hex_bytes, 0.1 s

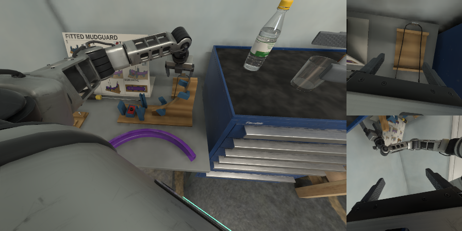R 251 100 201, -88 7 48, -48 2 -88, 110. L 30 384 548, 2 94 35, 99 4 -16, 101. Base. Head 31 53. Camera 1262, 0 80 60, 100 0 0

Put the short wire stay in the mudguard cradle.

8008008008008008000007FD85C8C27FA81F799147800800800800800
